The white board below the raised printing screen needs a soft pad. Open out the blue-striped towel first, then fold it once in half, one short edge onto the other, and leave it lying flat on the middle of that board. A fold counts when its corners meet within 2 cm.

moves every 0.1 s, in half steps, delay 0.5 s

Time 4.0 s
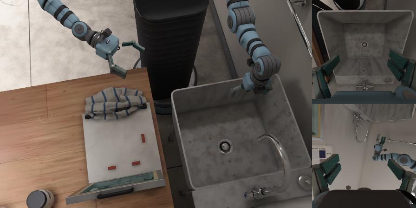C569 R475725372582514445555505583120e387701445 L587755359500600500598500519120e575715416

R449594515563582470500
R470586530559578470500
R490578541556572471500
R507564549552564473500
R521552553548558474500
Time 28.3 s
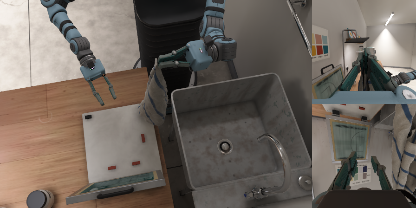C569 R449745349547525416587501549040e390726449 L502679351410474464463500593001e551732419

hold
hold
R505502507524504475495
R513506512549508452500
R515508512558510443500
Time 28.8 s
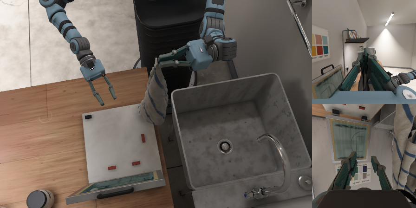C569 R449745349547525416587502549040e389725448 L502679351410473464463500593001e551733418

R516506512558510443500
R516506514556510443500
R518506517554510443500
R520504517552510443500
R522502517552508443500
R522502519554504441500
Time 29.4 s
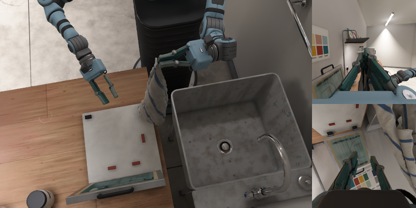C569 R451747351553536423583458537035e389723447 L502679351410473464463500593001e551733418

R524502519554502441500
R526502520558500443500
R526504520560496446500
R526504520559496450500
R524502517556494457500
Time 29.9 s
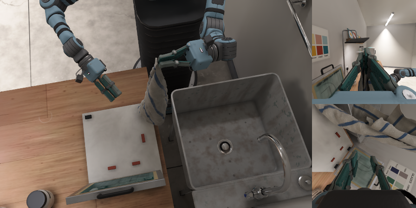C569 R456748355568540438549413496035e390726445 L502679351410473464463500593001e551733418

R522502517554494461500
R522502515552492463500
R522502515549492464500
R520502515549490464500
R520504515549488464500
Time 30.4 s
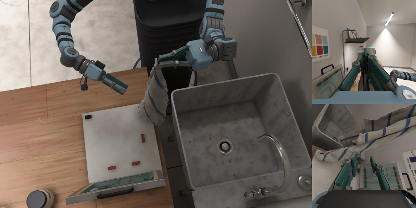C569 R462749360586530459504415447035e397737442 L502679351410473464463500593001e551733418

R520504515547486466500
R520504513543484465500
R520504513543484465500
R520504513539484467500
R518504513532484470500
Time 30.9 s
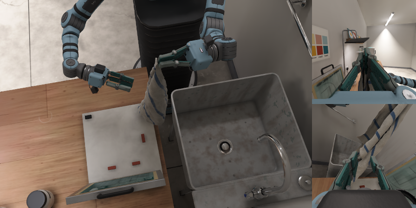C569 R468749365597513477486452413035e405747438 L502679351410473464463500593001e551733418

R511502508519488482500
R504502503507496493500
hold
R500500502500500502500
hold
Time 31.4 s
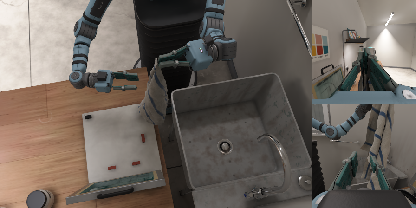C569 R473750368599487493492494401035e417756433 L502679351410473464463500593001e551733418

hold
hold
hold
R500498500e498504500 Le500502498
Re496508499
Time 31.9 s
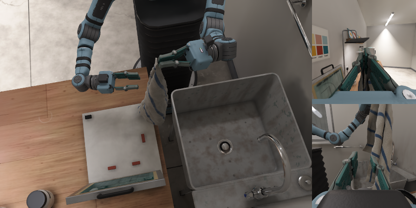C569 R474751369598483495495500400035e421757432 L502679351410473464463500593001e551733418

Re494512501 L500498500e501506496
Re494514501 Le501506494
Re492516501 Le501508494
R500498500e492518501 Le501510494
Re490520501 Le501510492
Re490524499 Le503510492
R500498500e488526498 Le503510490
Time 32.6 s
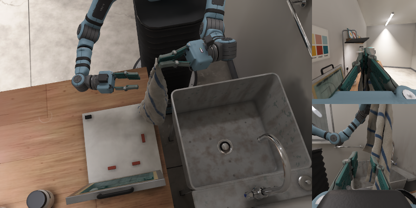C569 R474751369598483495495500400035e420759432 L502679351410473464463500593001e551733418

Re488526498 Le503510490
Re488528496 Le503510490
Re488528496 Le503510490
Re488530496 Le503510492
Re489528494 Le503510492
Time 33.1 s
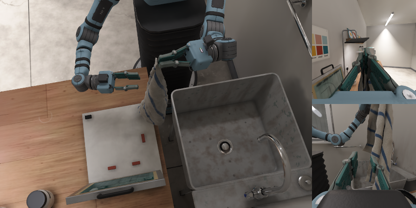C569 R474751369598483495495500400035e417764432 L502679351410474464463500593001e552735416

R500498500e489528494 Le505508493
Re491528493 Le505508495
Re491528493 Le505508495
Re491528493 Le505506495
Re493526493 Le505506497
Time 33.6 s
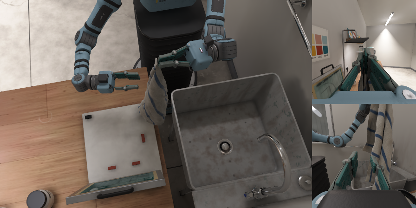C569 R474751369598483495495500400035e414771431 L502679351410474465463500593001e553738413

Re493526491 Le504504499
Re495526491 Le504504499
Re495526491 Le504504501
Re495526489 Le504502501
Re495528489 Le504500503
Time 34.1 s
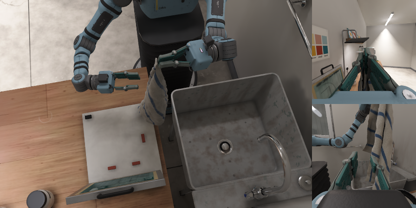C569 R474750369598483495495500400035e411778429 L502679351410474465463500593001e555739411

Re498528488 Le503500505
Re500526488 Le503498506
Re500528488 Le503496508
Re500524488 Le503494510
Re501520490 L500500500e501496508
